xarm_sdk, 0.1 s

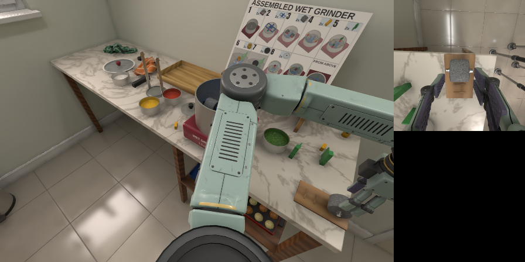R 524 -355 874, 0 0 -100, -93 38 0, 57. Base. Camera 234 19 1347, 67 17 -73, 24 -97 0
arm.set_servo_cartesian([524.3, -355.3, 874.4, 179.8, 0.1, -112.3])
arm.set_gripper_position(405)
base.move(0.0, 0.0, 0.0)

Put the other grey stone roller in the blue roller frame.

arm.set_servo_cartesian([524.3, -355.3, 855.4, 179.9, 0.0, -112.5])
arm.set_gripper_position(437)
base.move(0.0, -0.2, 0.0)
